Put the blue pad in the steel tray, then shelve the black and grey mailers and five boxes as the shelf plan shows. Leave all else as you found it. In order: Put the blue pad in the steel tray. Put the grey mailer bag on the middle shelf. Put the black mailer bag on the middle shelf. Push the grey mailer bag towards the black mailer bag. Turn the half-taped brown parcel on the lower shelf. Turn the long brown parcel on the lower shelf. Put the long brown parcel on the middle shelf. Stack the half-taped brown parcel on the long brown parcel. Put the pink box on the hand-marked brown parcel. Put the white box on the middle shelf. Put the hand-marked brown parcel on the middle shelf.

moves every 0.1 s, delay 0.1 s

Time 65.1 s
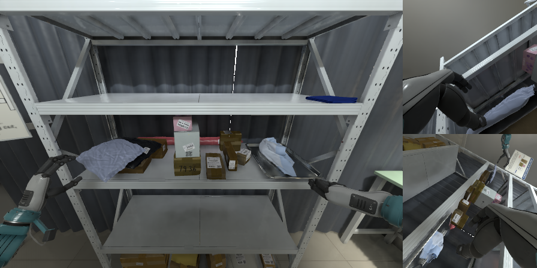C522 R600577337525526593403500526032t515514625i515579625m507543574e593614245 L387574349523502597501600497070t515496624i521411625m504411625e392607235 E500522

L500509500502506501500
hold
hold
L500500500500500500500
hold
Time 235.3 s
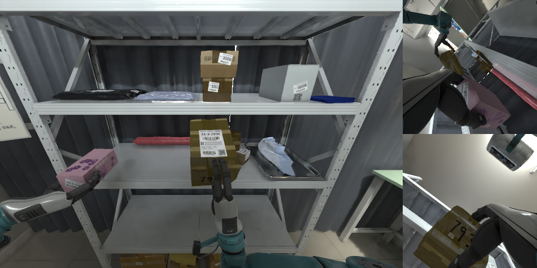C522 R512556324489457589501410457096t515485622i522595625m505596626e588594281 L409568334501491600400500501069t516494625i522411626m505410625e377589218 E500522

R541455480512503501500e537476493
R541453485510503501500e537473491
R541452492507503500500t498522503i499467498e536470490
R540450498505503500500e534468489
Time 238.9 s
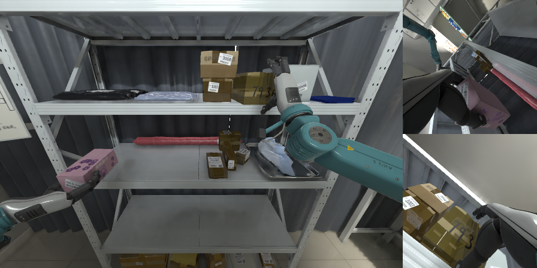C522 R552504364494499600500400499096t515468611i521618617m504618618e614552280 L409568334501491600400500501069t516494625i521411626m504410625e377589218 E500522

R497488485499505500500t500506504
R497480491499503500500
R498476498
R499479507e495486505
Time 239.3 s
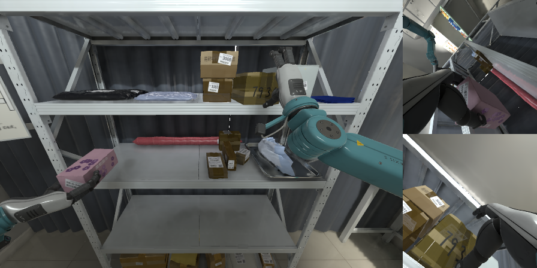C522 R551498359500500600500400500096t515475615i521618617m504619618e614549281 L409568334501491600400500501069t516494625i521411626m504410625e377589219 E500522

R500488516
R500496522
R500500525
R500501525t501502501
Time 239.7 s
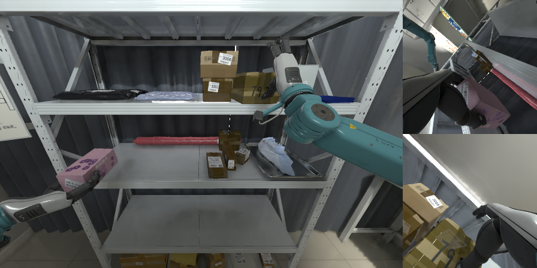C522 R551493366500500600500400500096t515473615i521618617m504619618e611546284 L409568334501491600400500501069t516494625i521411626m504410625e376589219 E500522

R500501521
R500501516t501503502
R501500513
R500500509
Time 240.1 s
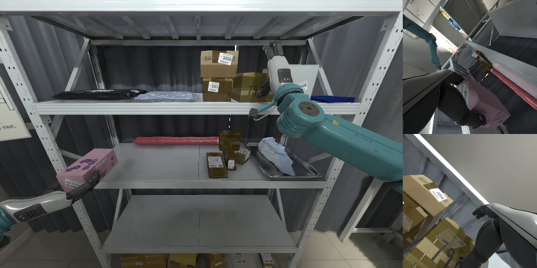C522 R551494373500501600500400501096t516474615i521618617m504619618e607546287 L409568334501491600400500501069t516494625i521411626m504410625e376589219 E500522

Rt500503501
Rt500503501
hold
hold
hold
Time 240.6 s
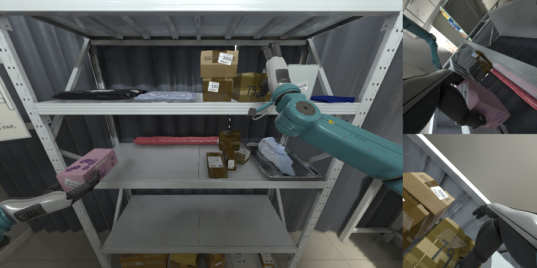C522 R551494375500500600500400500096t516476616i521618617m504619618e606547287 L409568334501491600400500501069t516494625i521411626m504410625e376589219 E500522

R495499496t499501501
R489500492e497496502
R481500493t500499500e493495505
R477500498
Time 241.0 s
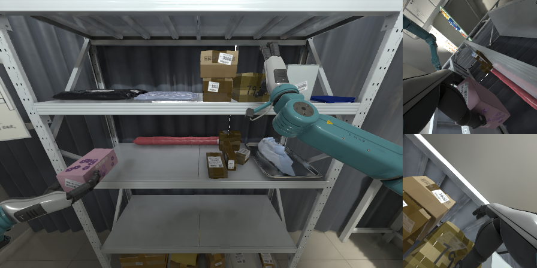C522 R548494373500500600500400500096t515477617i521618617m504619618e606546288 L409568334501491600400500501069t516494625i521411626m504410625e376589219 E500522

R479500502
R484500504t500499499
R490500504
R493500504
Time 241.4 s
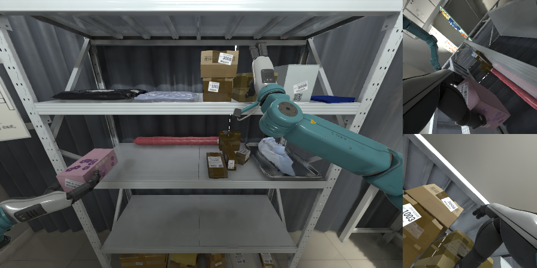C522 R540494374500500600500400500096t515476616i521618617m504619618e600545291 L409568334501491600400500501069t516494625i521411626m504410625e377589218 E500522

R495500504
R495500504
Lt499471497
Rt502500500
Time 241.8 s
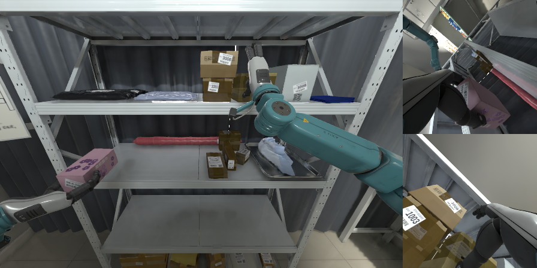C522 R538494375500500600500400500096t514475616i521618617m504619618e598545293 L409568334501491600400500501069t516494625i521411626m504410625e376589219 E500522

hold
hold
hold
R500500491 L506494500502501498500
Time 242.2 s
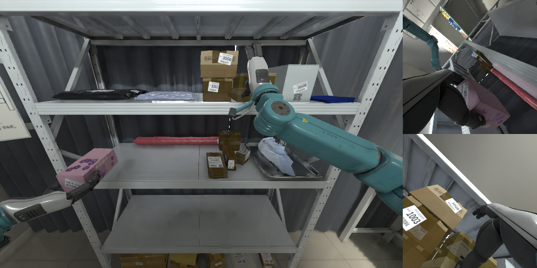C522 R538494375500500600500400500096t515475615i521618617m504619618e597545293 L409568334501491600400500501069t514494625i521411626m504410625e377589219 E500522

R501500481 L513486500504502496500
R506500471e516499490 L523476499507503494500
R513501464500499500500e524500484 L530468499509503492500t502470497
R526503462500498500500e535501474 L537461499510504490500
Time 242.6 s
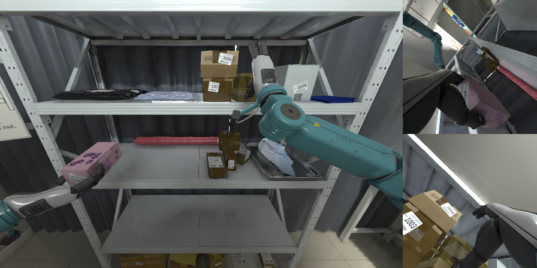C522 R539494366500500600500400500096t516475615i521618617m504619618e601546291 L416561333503484599400506504069t514494625i521411626m504410625e377590221 E500522

R539504464500497500500e544504463 L541457498511505489500
R550505469500496500500e548505452 L543455497512506488500
R556506473500495500500e547507443 L543455497512506488500
R558506475500495500500e542503436 L542455498511506489500
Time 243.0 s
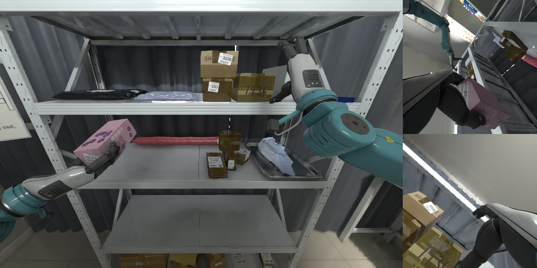C522 R556496352495500600500400500096t516475615i521618617m504619618e617547277 L433542333506468595403521513069t515494625i521411626m504410625e377591230 E500522

R556506476500495500500 L542456499510506490500
R551505477500496500500 L543457500508506490500
R544504481500497500500 L543458502507506491500
R532503487500497500500 L542460504505504493500
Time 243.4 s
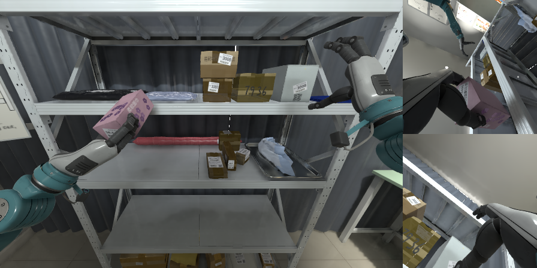C522 R578498342489500599500400500096t516475615i521618617m504619618e632548250 L451524332508456589409534524069t515494625i521411626m504410625e377586249 E500522

R521502492 L541463505502503495500e509463551
R510501496 L541465504499501498500e513459548
L543466503496500501500e518455547
L544466500493498504500e522450544
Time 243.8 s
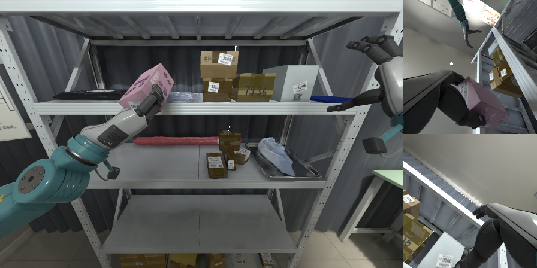C522 R585499339486500599500400500096t516475615i521618617m504619618e635547238 L468509334507454588412539527069t515494625i521411626m504410625e381571270 E500522

L545467497491496507500e527443540
R501500500 L545468493490495511500
L544469490489495514500
L542469488487494515500
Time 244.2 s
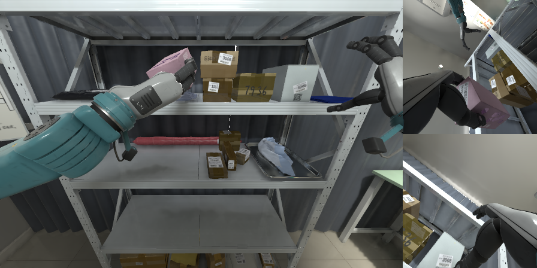C522 R585499339487500599500400500096t516475615i521618617m504619618e635547238 L486496333505466594407531517069t515494625i521411626m504410625e391548286 E500522

L541470486486494516500
L540472484486494517500
L536474483487495516500
L528480486490497513500
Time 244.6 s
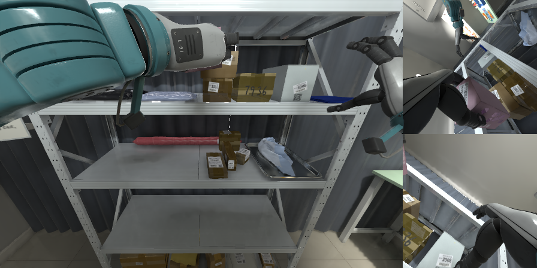C522 R585499339487500599500400500096t516475615i521618617m504619618e635547238 L502485328501486599401511503069t515494625i521411626m504410625e407518289 E500522

L518487490494498509500
L508493495497499504500t503470497
hold
hold
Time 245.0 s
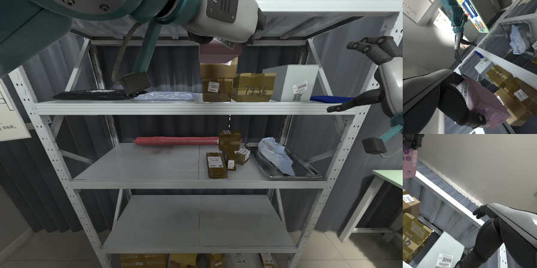C522 R585499339487500599500400500096t516475615i521618617m504619618e635547238 L508481324499494600400500499069t516494625i521411626m504410625e418504286 E500522

hold
B500499500
B502491500
L501500500 B504477500
B507462501
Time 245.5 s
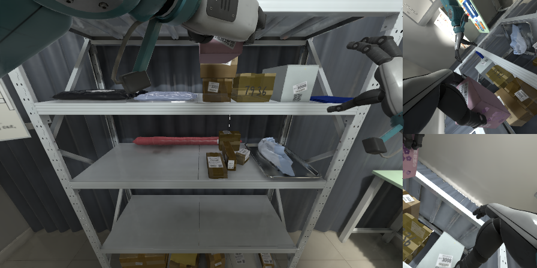C522 R585499339487500599500400500096t516475615i521618617m504619618e636547238 L508481324500494600400501500069t517494625i521411626m504410625e419505286 E500522

Lt500471496 B508451501
B509448501
B508452501
B507462501
